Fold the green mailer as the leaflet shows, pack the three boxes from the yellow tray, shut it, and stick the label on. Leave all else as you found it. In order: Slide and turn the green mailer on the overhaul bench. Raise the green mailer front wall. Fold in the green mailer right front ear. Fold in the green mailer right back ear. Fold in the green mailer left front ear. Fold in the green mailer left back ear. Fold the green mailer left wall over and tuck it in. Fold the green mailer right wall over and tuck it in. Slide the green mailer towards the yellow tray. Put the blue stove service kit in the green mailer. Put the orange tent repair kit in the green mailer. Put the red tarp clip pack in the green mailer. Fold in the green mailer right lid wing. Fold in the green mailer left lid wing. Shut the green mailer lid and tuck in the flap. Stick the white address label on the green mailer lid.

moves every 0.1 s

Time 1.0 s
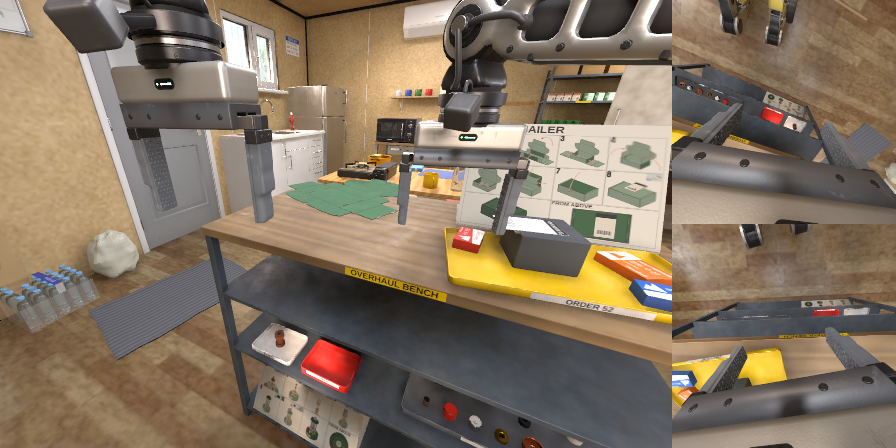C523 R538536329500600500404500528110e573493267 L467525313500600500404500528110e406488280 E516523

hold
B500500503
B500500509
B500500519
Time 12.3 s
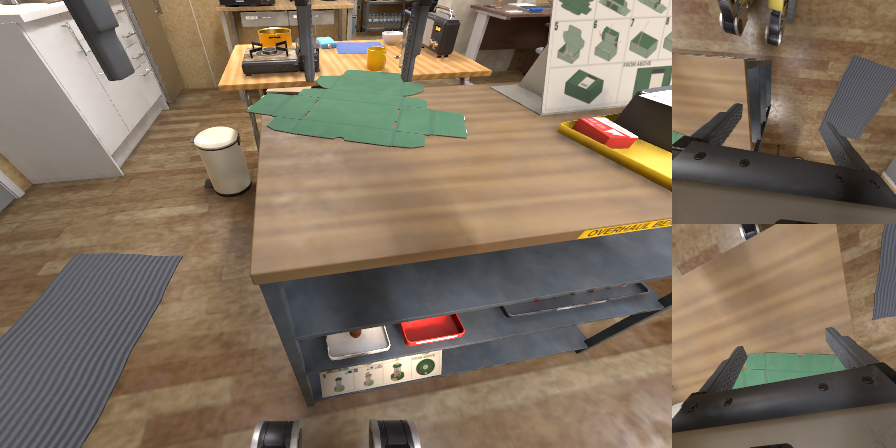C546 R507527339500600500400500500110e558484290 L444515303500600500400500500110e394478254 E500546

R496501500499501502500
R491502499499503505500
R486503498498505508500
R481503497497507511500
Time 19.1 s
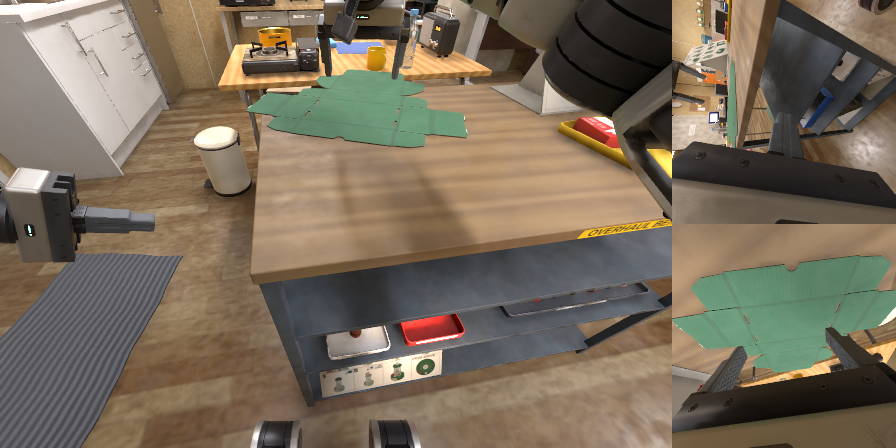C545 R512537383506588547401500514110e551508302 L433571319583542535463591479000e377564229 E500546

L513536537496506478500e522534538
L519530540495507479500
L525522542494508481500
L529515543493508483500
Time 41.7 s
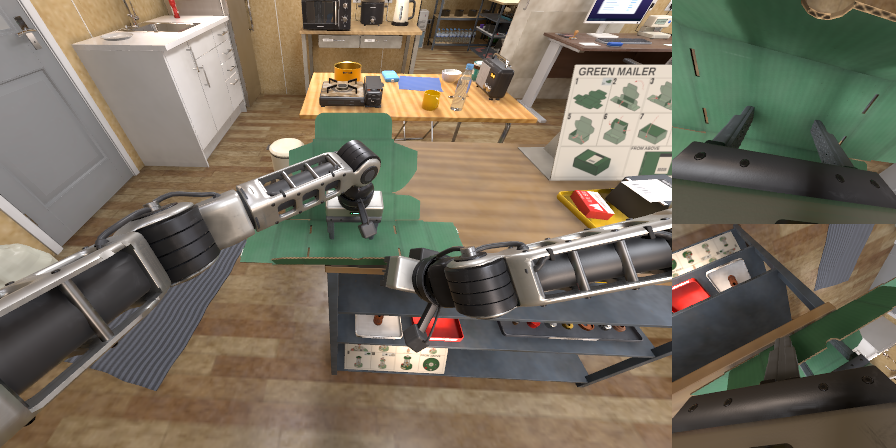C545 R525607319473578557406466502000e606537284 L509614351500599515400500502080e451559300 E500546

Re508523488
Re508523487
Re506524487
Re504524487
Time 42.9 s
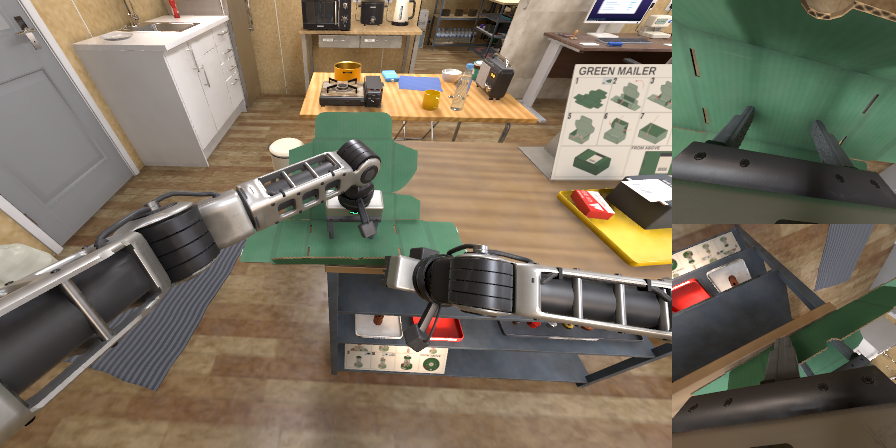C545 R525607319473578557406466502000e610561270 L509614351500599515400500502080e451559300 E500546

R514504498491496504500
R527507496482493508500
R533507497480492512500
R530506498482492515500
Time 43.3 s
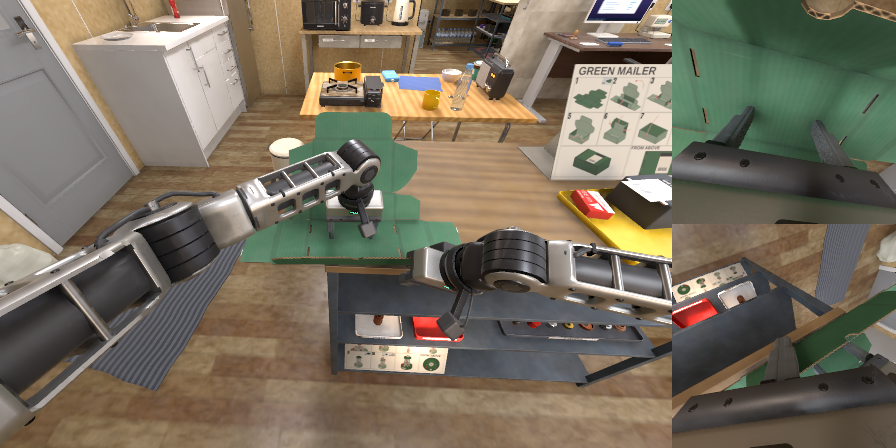C545 R534609317461584538410457502000e618552263 L509614351500599515400500502080e451559300 E500546

R528504499485492517500
R526503500488493518500e510493479
R523503502490492519500e505505483
R520502504492491520500e500512490
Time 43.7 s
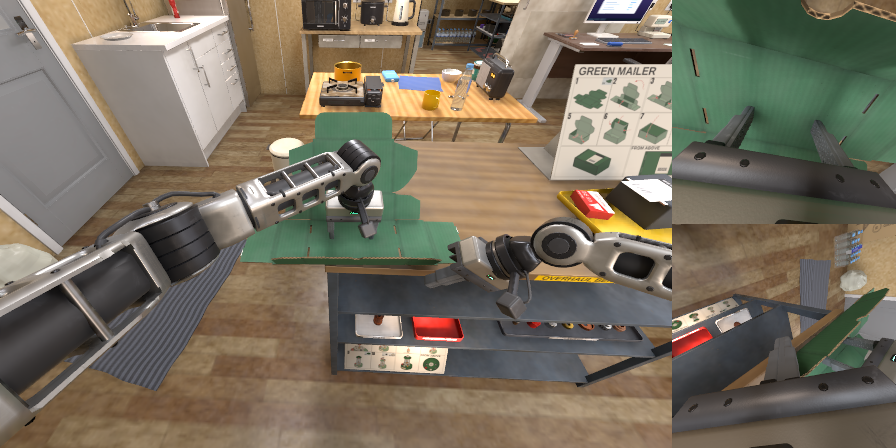C545 R545611317437576517423436503000e623548254 L509614351500599515400500502080e451559300 E500546

R513497515495493516500
R505494529
R497492533500499502500
R491489530
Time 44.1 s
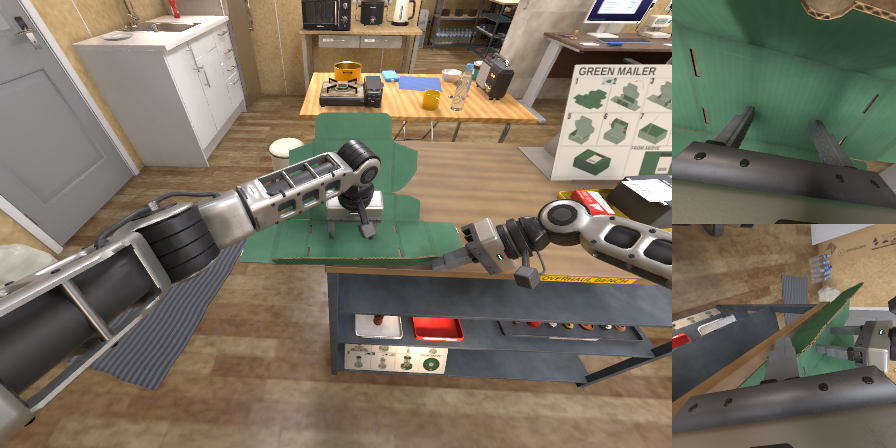C545 R548608327426566510433425501000e620554259 L509614351500599515400500502080e451559299 E500546

R486489526
R480490524
R477492518
R474495511
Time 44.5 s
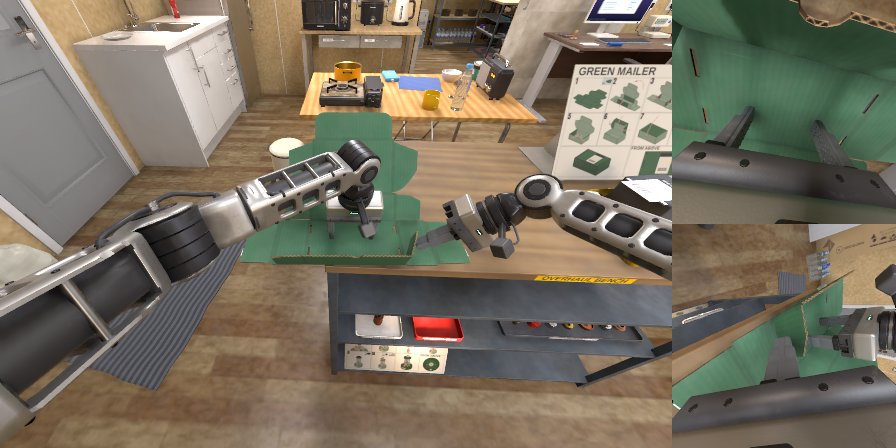C545 R541604336426567510433426501000e614556268 L509614351500599515400500502080e451559300 E500546

R473499504
R474502498e493501510
R478504494
R481505490
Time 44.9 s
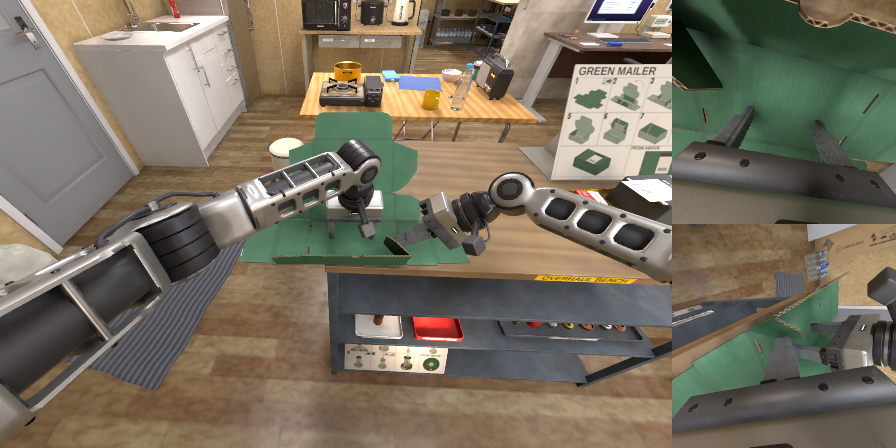C545 R530604336426567510433426501000e611557272 L509614351500599515400500502080e451559300 E500546

R486505490
R492504493
R502501501
R512497510
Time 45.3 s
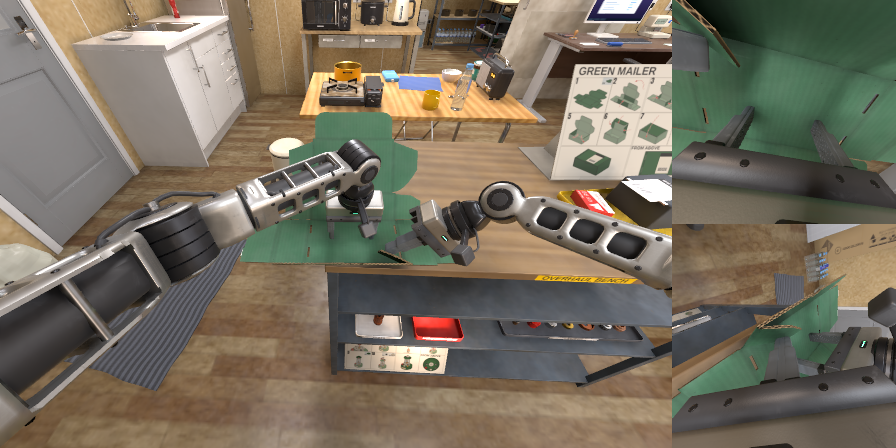C545 R527605334426567510433426501000e611558271 L509614351500599515400500502080e451559300 E500546

R522495513
R528496510
R531500503
R530503497
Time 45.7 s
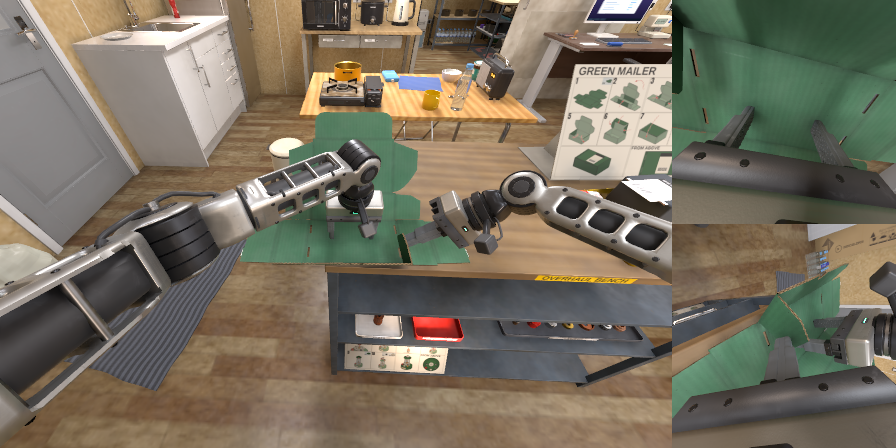C545 R537604337426567510433426501000e613556269 L509614351500599515400500502080e451559300 E500546

R529506506
R527509524500501501500
R524510538501502501500
R521511543502503501500
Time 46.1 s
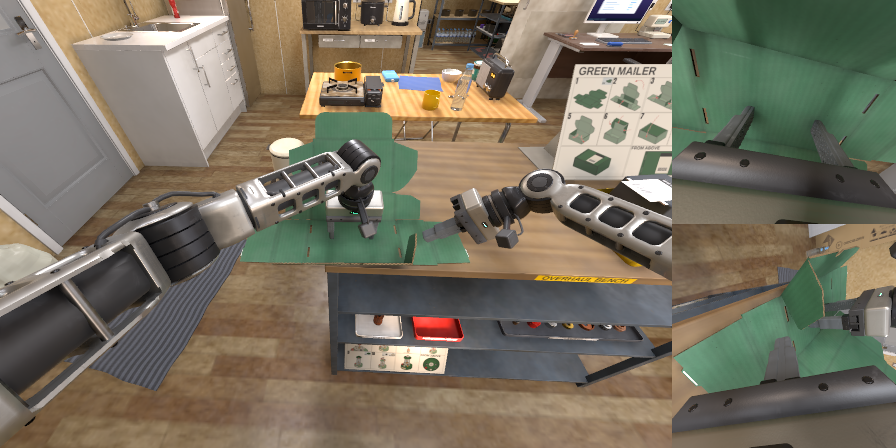C545 R549607345425566512434425502000e611558271 L509614351500599515400500502080e451559300 E500546

R516512545504505501500e477506525
R511513547506507501500e475505524
R504514548507508500500
R496515548507508500500
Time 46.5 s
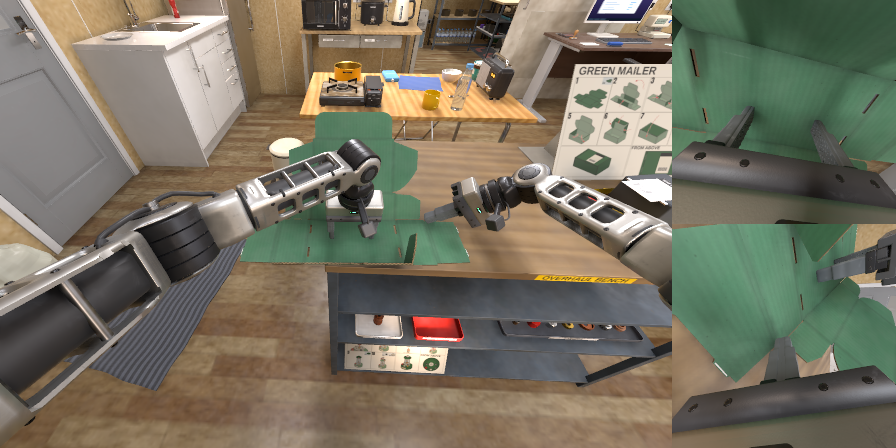C545 R554612364426563523436424501000e600560282 L509614351500599515400500502080e451559300 E500546

R489514544507507500500
R483515539506507499500
R479518532504506499500
R482514513502503499500
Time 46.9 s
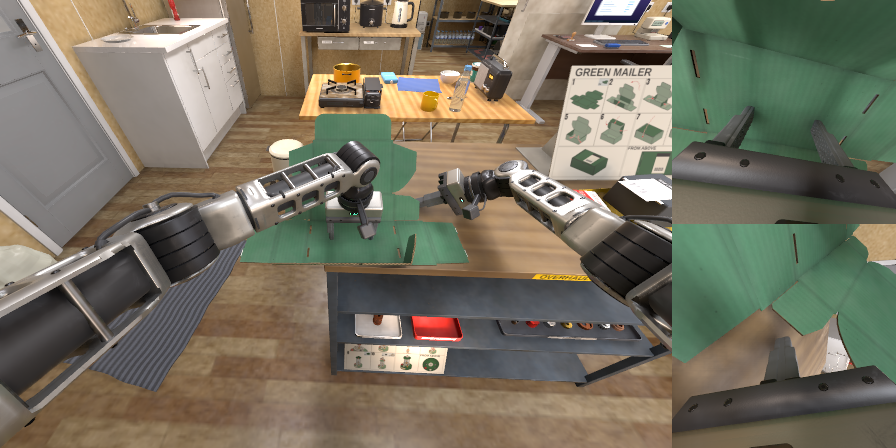C545 R552613380428560534437423501000e585561293 L509614352500599516400500502080e451560301 E500546

R485510498 L499508501
R488505486
R490499477
R495491472e536497474 L498507502
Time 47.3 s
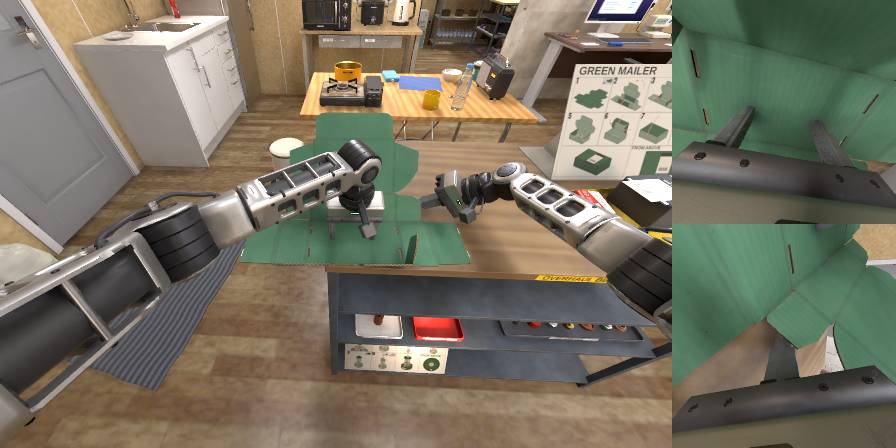C545 R549612374429561535436423501000e594563285 L509614350500599514400500503080e451559300 E500546

R495482472
R489479473
R483482477 L498507502
R478486483
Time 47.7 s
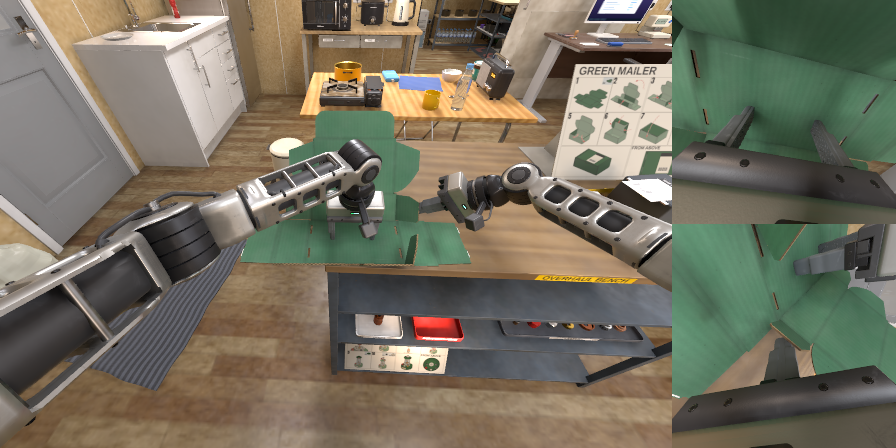C545 R545605363429561536435424501000e607559276 L509614350500599514400500503080e451559300 E500546

R472491490 L498507502
R468496497
R469502503
R474507508
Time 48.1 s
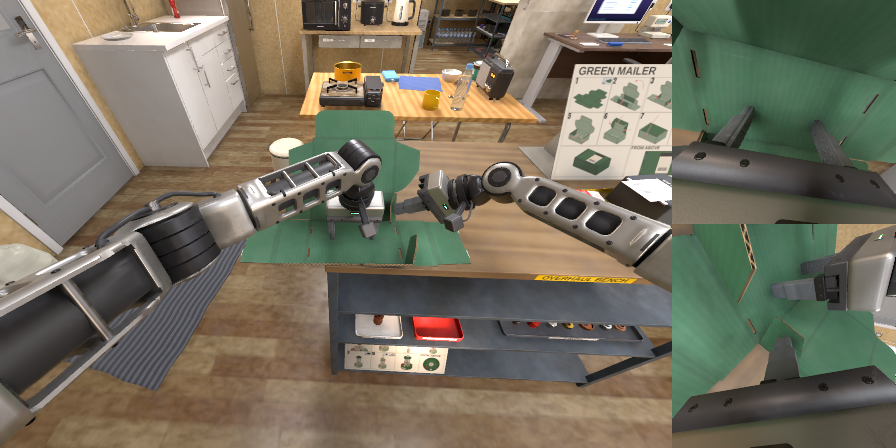C545 R533602361429560535436423501000e605559278 L509614350500599514400500503080e451559300 E500546

R481509510
R487509510
R492507507
R498503502
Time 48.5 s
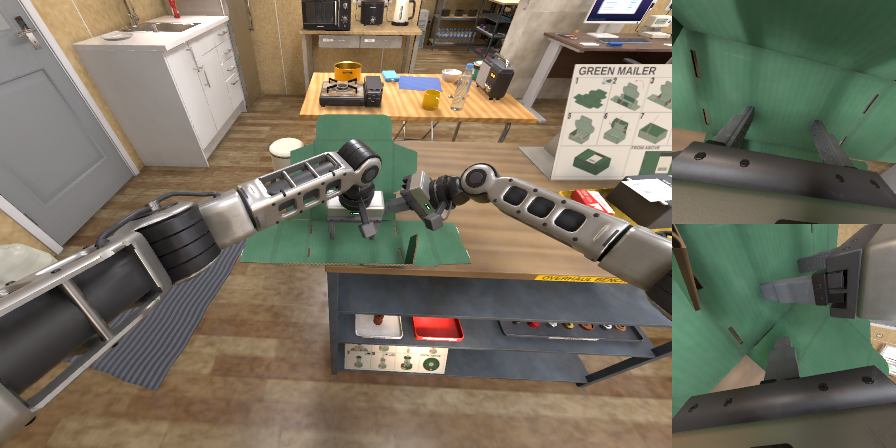C545 R527605364428560535436423501000e599561282 L509614350500599514400500503080e451559300 E500546

R507497495
R517493491e517491489
R527492490
R533495495
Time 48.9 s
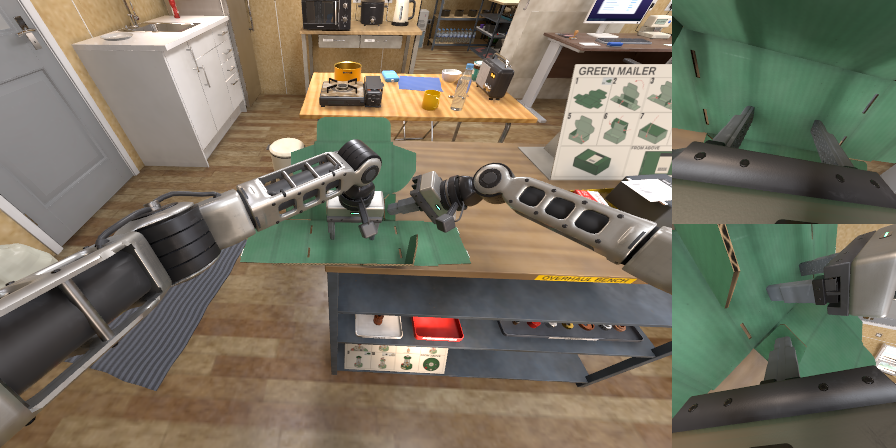C545 R533603361429560535436423501000e605558278 L509614350500599514400500503080e451559300 E500546

R534502502500500500500
R527506506
R513505504
hold
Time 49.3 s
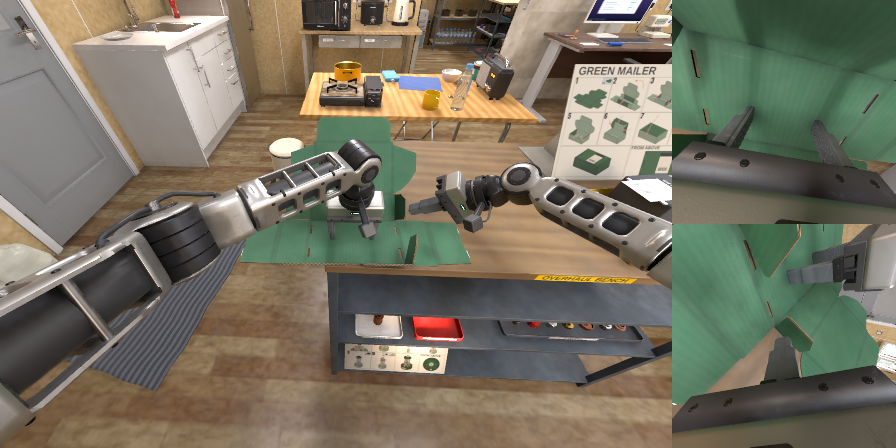C545 R544603361429560535436423501000e607559275 L509614350500599514400500503080e451559300 E500546

R500501501
hold
hold
R505498498503494497500 L498501502
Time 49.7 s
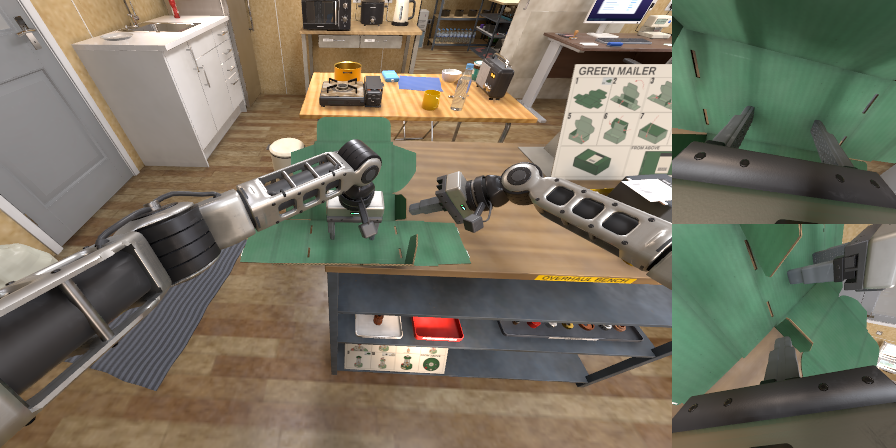C545 R544603361429560535436423501000e607559275 L509614350500599514400500503080e451559300 E500546

R514493493507486491540 L498492501
R516489490509481488540 L491477496499501498500
R511488488510479487540 L481463486498502494500e463494504
R503490489510478486540 L471461477497503491500e449497500
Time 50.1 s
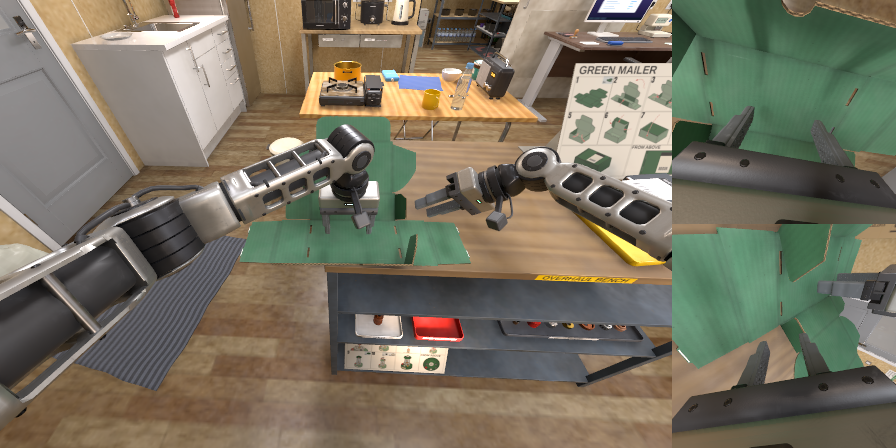C545 R549599357431568526428435475042e609555275 L505605348504599513400504504080e443557300 E500546

R497491491509478486540 L468465472496503490460
R494492492508478486535 L467473467495503488460
R493493492508478486500 L466481462495503486460
R492493493508477486500e492488514 L464492459495501484460
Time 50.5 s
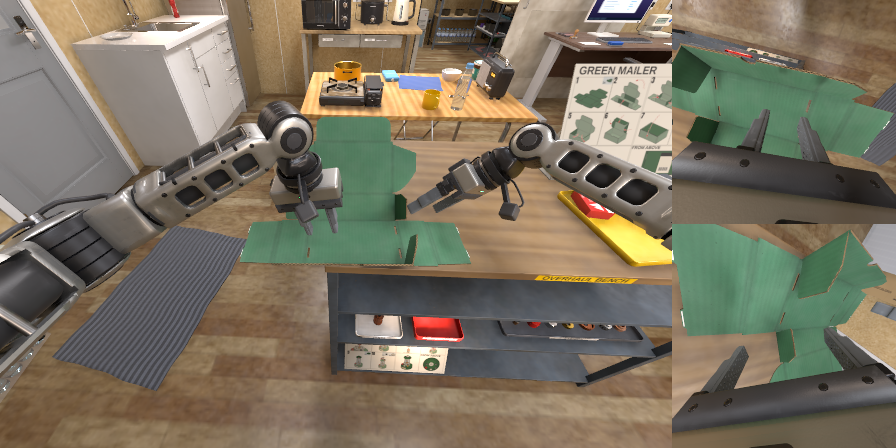C546 R547596354440579514430456444106e607551279 L491593334522597507403521508038e420560295 E500546

R491493494507477487500e490488515 L465502459496500482461
R492494495507478487500e490488514 L464512463497499480500
R492495495507478487500e489491513 L463519469498498479500
R493495495507477487500 L462526480499497480500
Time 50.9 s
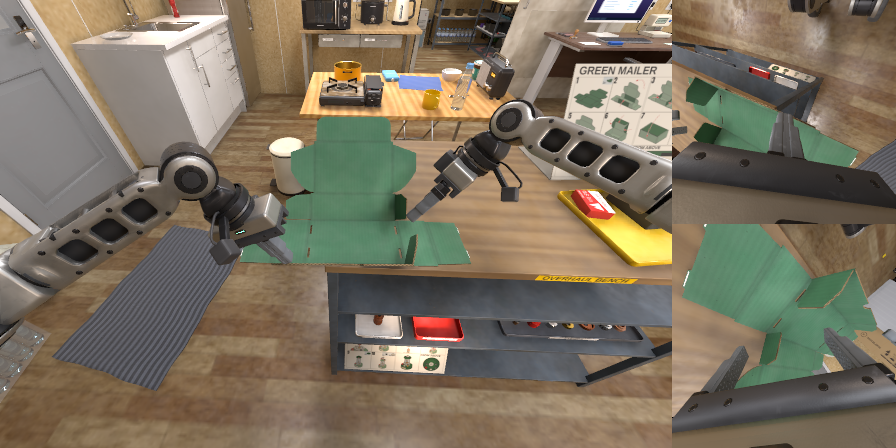C546 R544593351453588505446476419106e603546285 L476597319548588504412548505000e395568274 E500546

R493496496506477487500 L462531493501496481500
R495498497506477487500 L471525501501496486500
R495498497506477487500 L486512502
R495499497506477488500
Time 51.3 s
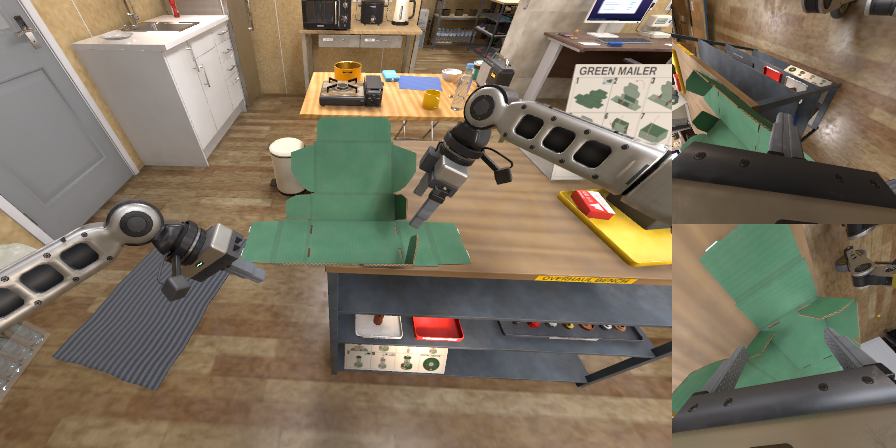C546 R541592350471596500474492404106e598543290 L464606318564576507423564502000e385568257 E500546

R494501498506477488500 L500500500500500500500
R495502498505483491500
R497501499502492496500 L500500500
hold
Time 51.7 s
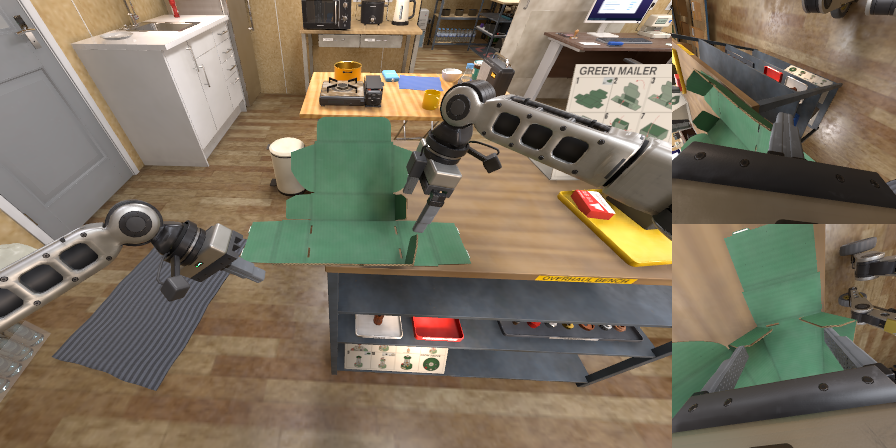C546 R539592349483599500498500400106e595542293 L464606318564576507424564502000e385568257 E500546

hold
R500501500500500500504
R499506498
R499512497
